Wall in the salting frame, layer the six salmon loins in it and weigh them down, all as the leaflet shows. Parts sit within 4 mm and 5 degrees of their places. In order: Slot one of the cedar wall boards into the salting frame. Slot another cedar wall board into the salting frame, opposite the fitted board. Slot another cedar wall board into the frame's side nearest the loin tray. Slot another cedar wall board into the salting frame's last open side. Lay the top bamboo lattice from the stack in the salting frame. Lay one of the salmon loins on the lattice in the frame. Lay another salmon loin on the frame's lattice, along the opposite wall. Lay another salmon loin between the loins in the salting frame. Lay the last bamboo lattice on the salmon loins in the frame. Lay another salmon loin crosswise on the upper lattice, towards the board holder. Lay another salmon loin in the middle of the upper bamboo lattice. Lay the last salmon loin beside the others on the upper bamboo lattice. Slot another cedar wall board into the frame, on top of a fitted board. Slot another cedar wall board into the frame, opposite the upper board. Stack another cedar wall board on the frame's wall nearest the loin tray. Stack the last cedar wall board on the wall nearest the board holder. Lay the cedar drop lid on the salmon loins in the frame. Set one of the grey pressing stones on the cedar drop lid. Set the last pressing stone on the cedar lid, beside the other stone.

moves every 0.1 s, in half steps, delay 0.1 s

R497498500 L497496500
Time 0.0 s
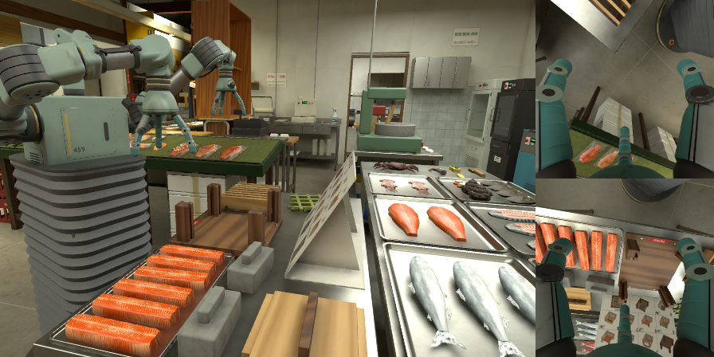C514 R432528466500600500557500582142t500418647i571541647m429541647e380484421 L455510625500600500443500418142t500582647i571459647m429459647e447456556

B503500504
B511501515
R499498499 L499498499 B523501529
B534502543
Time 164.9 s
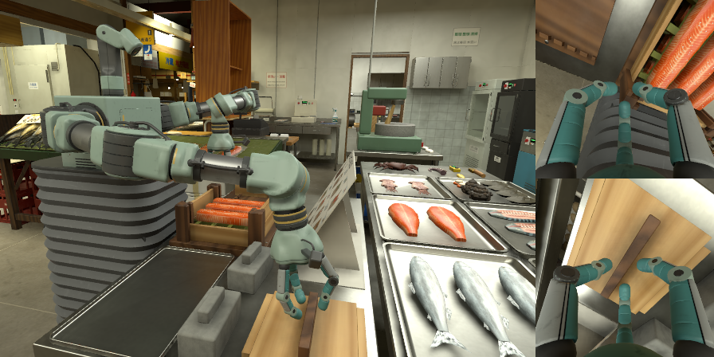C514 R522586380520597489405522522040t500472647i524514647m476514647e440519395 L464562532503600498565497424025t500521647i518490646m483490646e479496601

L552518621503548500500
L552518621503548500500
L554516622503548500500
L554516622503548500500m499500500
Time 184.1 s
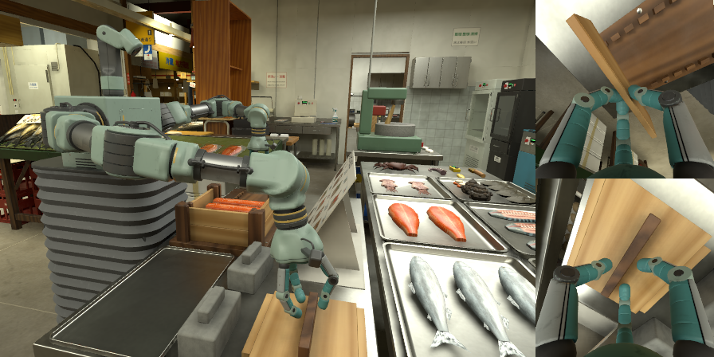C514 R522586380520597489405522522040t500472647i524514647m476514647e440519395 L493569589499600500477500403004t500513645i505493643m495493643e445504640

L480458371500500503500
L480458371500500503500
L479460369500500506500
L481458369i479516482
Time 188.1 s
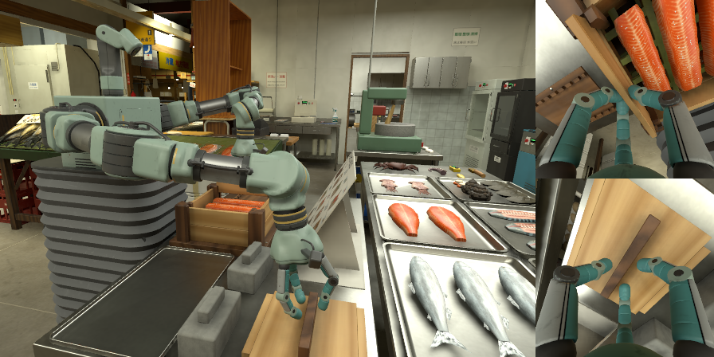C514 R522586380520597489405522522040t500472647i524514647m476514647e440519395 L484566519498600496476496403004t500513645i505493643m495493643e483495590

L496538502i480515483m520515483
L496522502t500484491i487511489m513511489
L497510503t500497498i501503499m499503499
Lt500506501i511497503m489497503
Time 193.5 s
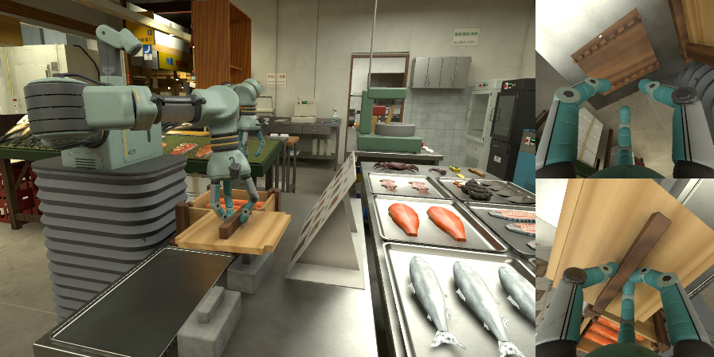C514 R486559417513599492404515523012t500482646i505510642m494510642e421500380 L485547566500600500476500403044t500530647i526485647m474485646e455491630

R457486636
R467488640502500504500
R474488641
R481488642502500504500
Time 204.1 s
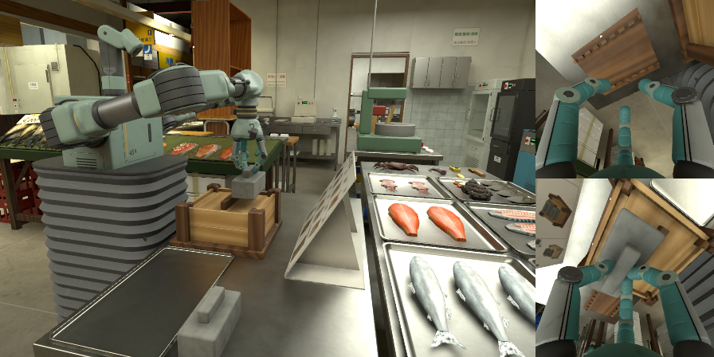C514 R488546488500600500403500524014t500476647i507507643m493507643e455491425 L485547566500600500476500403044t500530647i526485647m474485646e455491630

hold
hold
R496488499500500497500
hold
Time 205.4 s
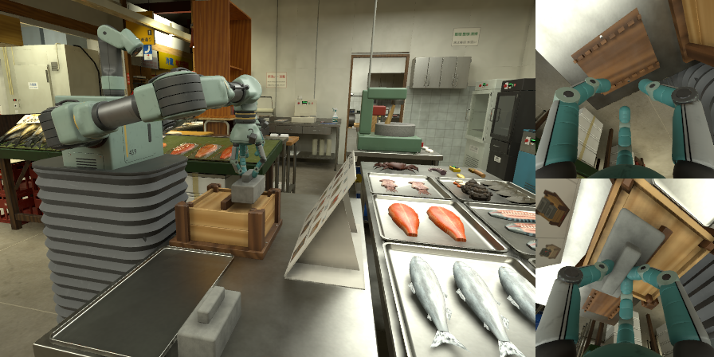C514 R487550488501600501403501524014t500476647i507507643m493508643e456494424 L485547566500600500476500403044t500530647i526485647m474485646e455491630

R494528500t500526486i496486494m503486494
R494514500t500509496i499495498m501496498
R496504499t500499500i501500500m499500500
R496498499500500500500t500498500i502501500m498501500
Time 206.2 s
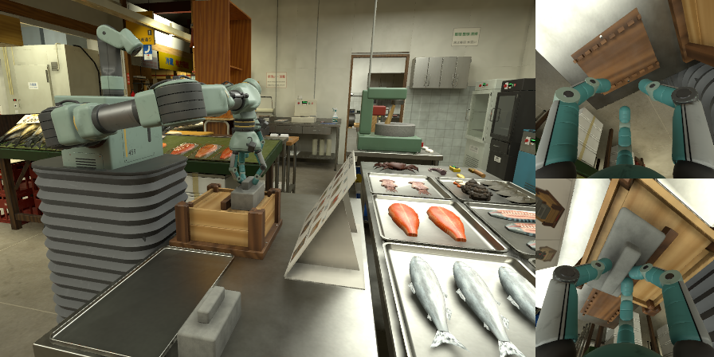C514 R487555489501600501403501524023t500471646i511510643m489510643e456498424 L485547566500600500476500403044t500530647i526485647m474485646e455491630

Rt500501501i511504503m489503503
Rm494502502
Rt500503500i503500501m497501501
hold
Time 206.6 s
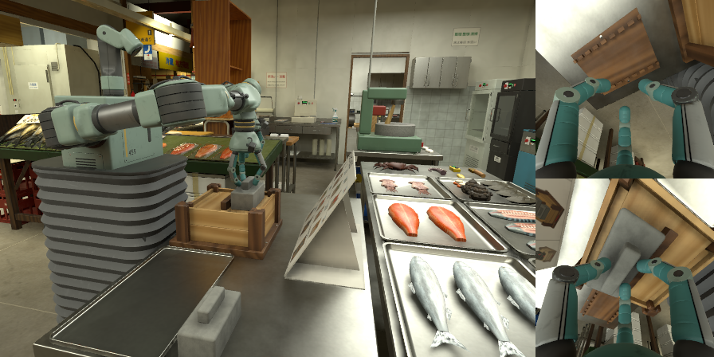C514 R487556488501600501403501524040t500471647i523514646m477514646e456498424 L485547566500600500476500403044t500530647i526485647m474485646e455491630

hold
R496498499m499500500
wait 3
R497476500e500496503
R496454496
R495440479
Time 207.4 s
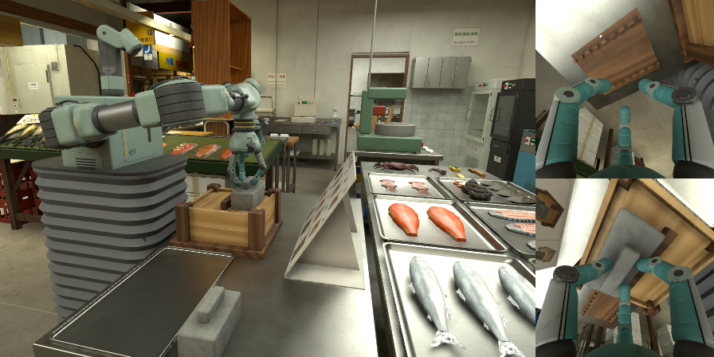C514 R487555488501600501403501524040t500472647i524514647m476514646e456498424 L485547566500600500476500403044t500530647i526485647m474485646e455491630

R494444454t500499500i501501500
R492464417
R489484384
R487504363
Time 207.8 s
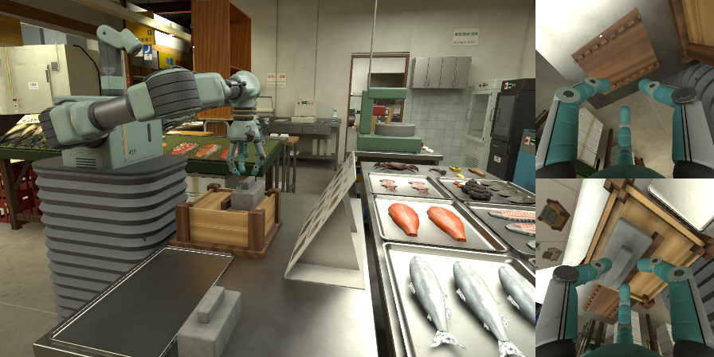C514 R486547483501600501403501523041t500471647i524514647m476514646e453493419 L485547567500600500476500403044t500530647i526485647m474485646e455491630

R485516356i501500500m499501500
R487522358
R487526358499500501500
R485526359
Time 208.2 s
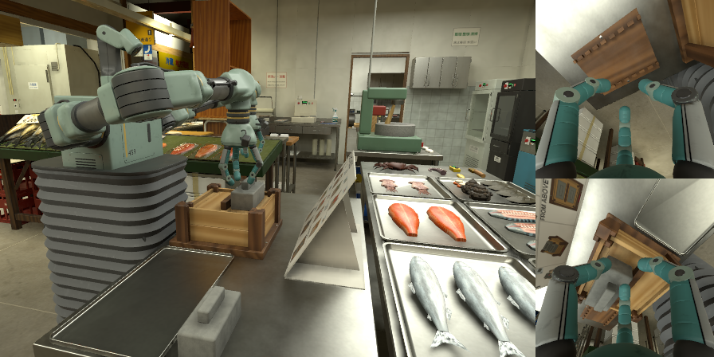C514 R484548460501600502403501524042t500471647i525514647m475515646e443494402 L485547566500600500476500403044t500530647i526485647m474485646e455491630

R487526358
R487526358
R487528358
R487528358
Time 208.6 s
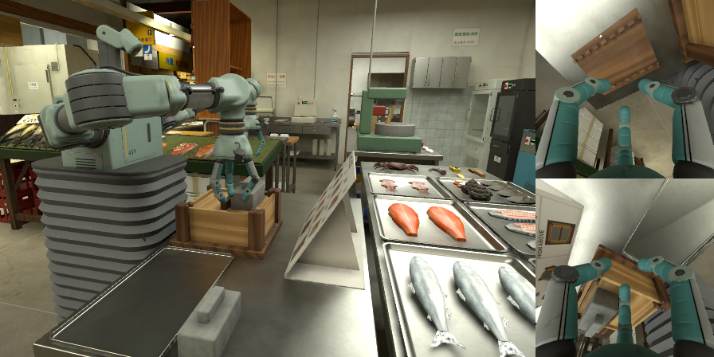C514 R482553436501600501403500524043t500471647i525514647m475515646e430497388 L485547566500600500476500403044t500530647i526485647m474485646e455491630

R487528358t500499500i501501500m499500500
R487526358497498500500
R485528359
R487530360
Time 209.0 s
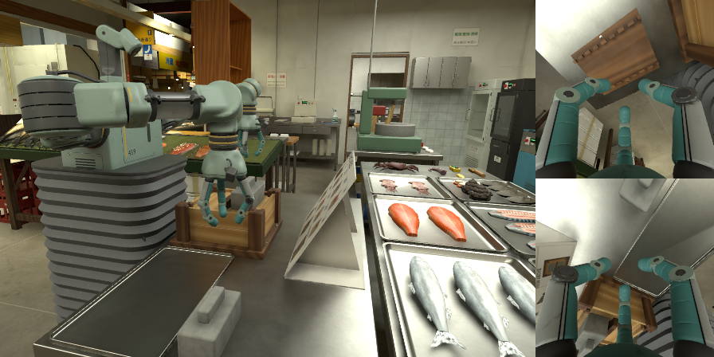C514 R481558413500600501403500523044t500470647i526515647m474515646e418500379 L485547566500600500476500403044t500530647i526485647m474485646e455491630

R487538363
R487550369
R488560380
R490564410
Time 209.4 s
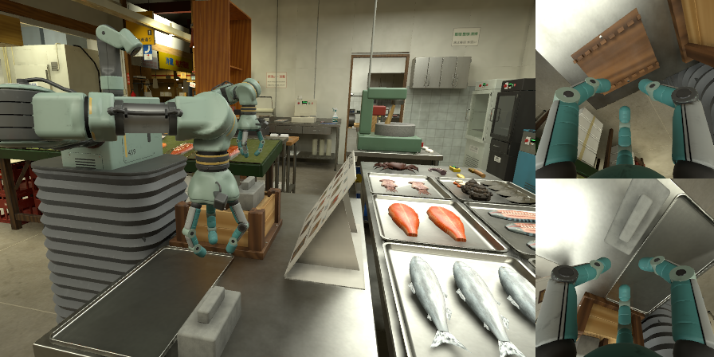C514 R479565390500600501403500523045t500470647i526515647m474515646e409504374 L485547566500600500476500403044t500530647i526485647m474485646e455491630

R493558445
R496538475
hold
hold
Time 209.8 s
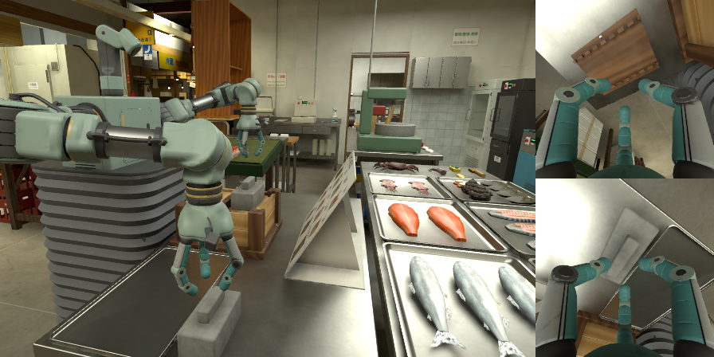C514 R477575378500600501403500523045t500470647i526515647m474515646e407509372 L485547566500600500476500403044t500530647i526485647m474485646e455491630

R499498501
hold
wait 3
R499496504
hold
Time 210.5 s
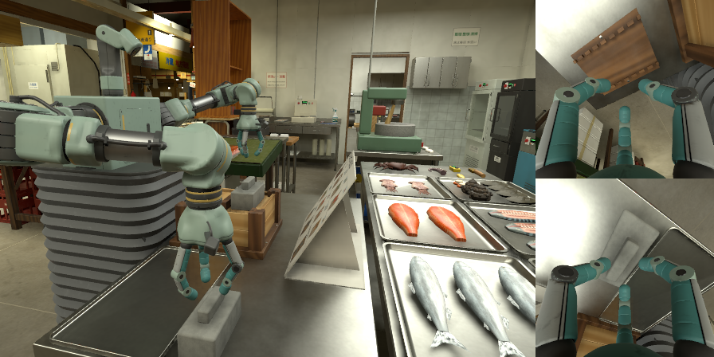C514 R478576377500600500403500523045t500470647i526515647m474515646e407509372 L485547566500600500476500403044t500530647i526485647m474485646e455491630

hold
hold
hold
R497508500
R497518500499500501500
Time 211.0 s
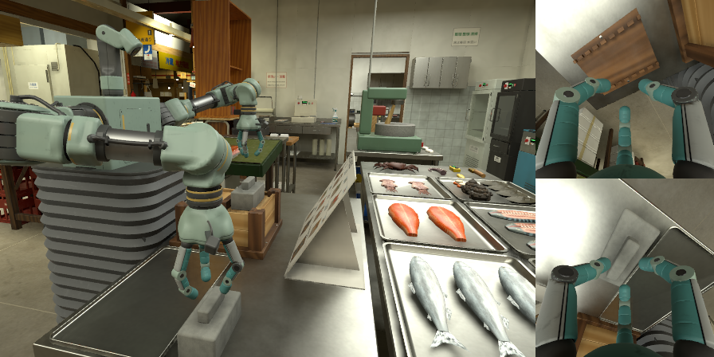C514 R478575378500600500403500523045t500470647i526515647m474515646e407509372 L485547566500600500476500403044t500530647i526485647m474485646e455491630

R497530500
R497532500
R497532500
R497528500t500505500i496498500m503498500
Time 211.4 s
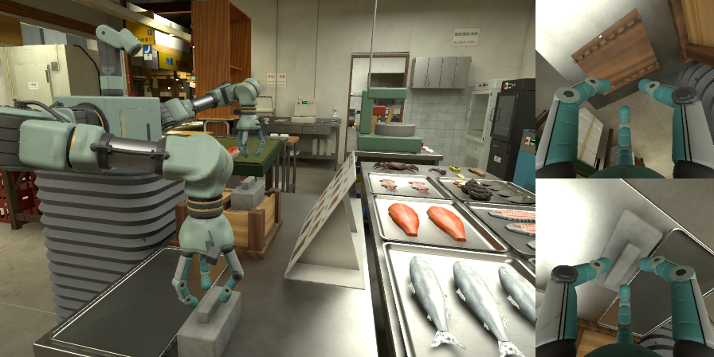C514 R478580378500600500403500523045t500470647i526515647m474515646e408511372 L485547566500600500476500403044t500530647i526485647m474485646e455491630

R500520500t500512500i489494500m510494500
Rt500512500i489494500m510494500
Rt500512500i489493500m510494500
R499498501t500506497i495495497m505496497
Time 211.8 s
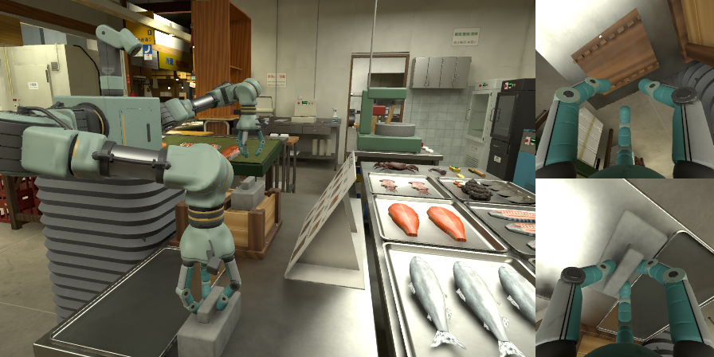C514 R478584378500600500403500523029t500478648i518512648m481512647e408513372 L485547566500600500476500403044t500530647i526485647m474485646e455491630

Rt500516491i483488488m517488489
Rt500526484i473481478m527481479
Rt500529483i474480478m526481479
Rt500529483i483481485m517481485
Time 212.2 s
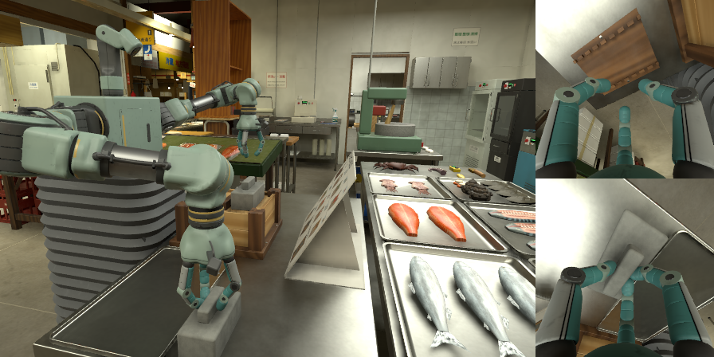C514 R478584378500600500403500523015t500479646i506511642m493511642e408513373 L485547566500600500476500403044t500530647i526485647m474485646e455491630

Rt500527484i488480487m512480487
Ri489479488
Rm511479488
hold
Ri490479488m510479488
R499492501t500528483i491479488m509479488
R499474501i492478489
R496450504m508478489
R488418522t500529483i493478490
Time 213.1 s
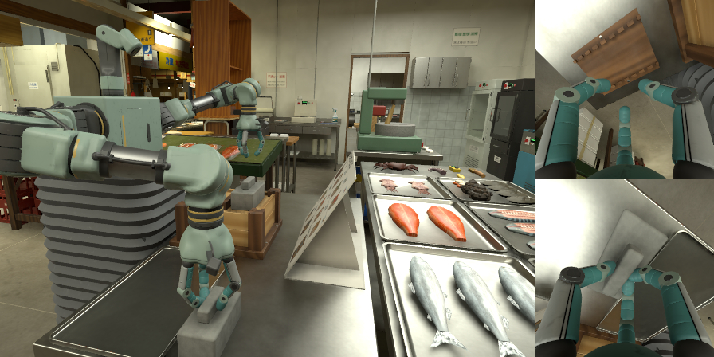C514 R478584378500600500403500523015t500478646i506510642m493510642e408513372 L485547566500600500476500403044t500530647i526485647m474485646e455491630

R476394544t500530482i494479490m507479489
R461384573
R449398591i495479491m506479490
R444416603
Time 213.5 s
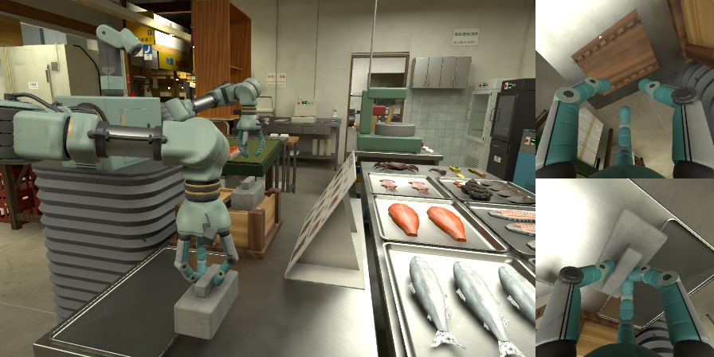C514 R475571383500600500403500523014t500477647i506508642m493508642e405507372 L485547566500600500476500403044t500530647i526485647m474485646e455491630

R441436606i497478491m504478490
R441446609
R441452612t500532481i498478491m503478491
R446454616
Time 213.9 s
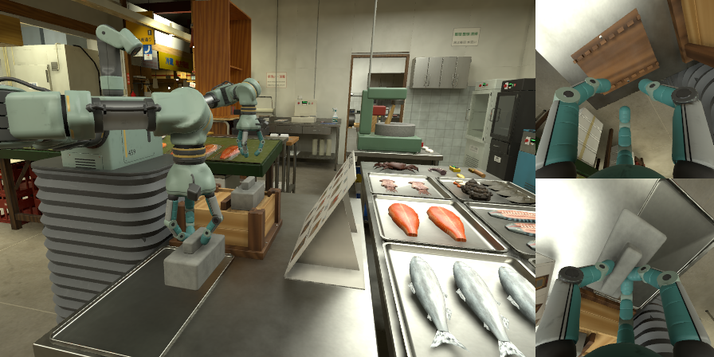C514 R466561400500600499403500523014t500476647i507508642m492508642e401503371 L485547566500600500476500403044t500530647i526485647m474485646e455491630

R450454620
R459454622
R466456623e562476530
R476456624e575474539
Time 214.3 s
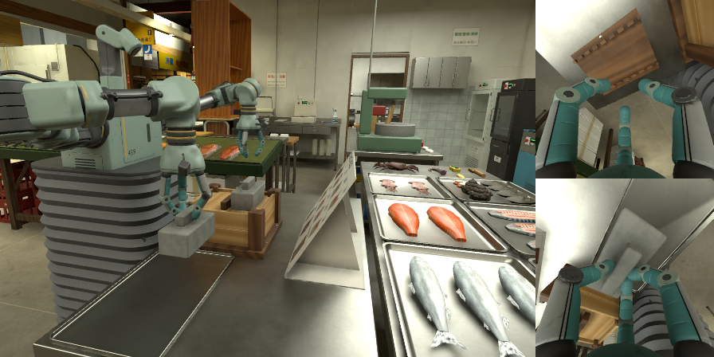C514 R458555419500600499403500523014t500476647i507508642m492508642e405500373 L485547566500600500476500403044t500530647i526485647m474485646e455491630

R483458625e586474549
R490458626e595470562
R496458629e598472568
R503458627501502499500e600472580
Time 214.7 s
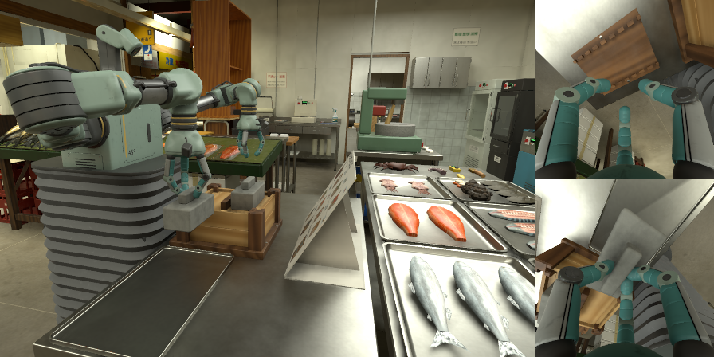C514 R455550439500600499403500523014t500476647i507508642m492508642e419496380 L485547566500600500476500403044t500530647i526485647m474485646e455491630

R509458627e597472589
R514460627e594472596
R517462627t500533480i499479492e588472605
R520466627e581476610
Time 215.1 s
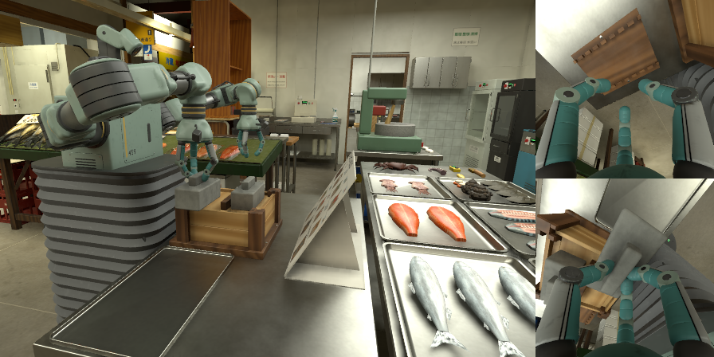C514 R456544460500600499403500523014t500476647i507508642m492508642e435492394 L485547566500600500476500403044t500530647i526485647m474485646e455491630

R520472627e574480614
R518482625e567488613
R518494620e559496611
R513512593t500533479m502479492e545508587
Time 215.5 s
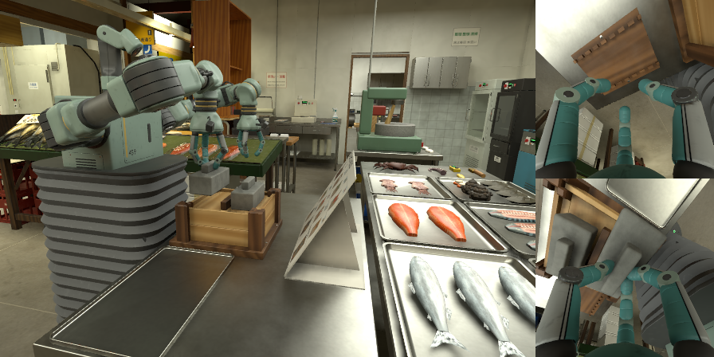C514 R460541481500600499403500523014t500476647i507508643m492508642e449489413 L485547566500600500476500403044t500530647i526485647m474485646e455491630

R506524562e531518558
R501520528e517518526
R498508509e508510510
Re501502501
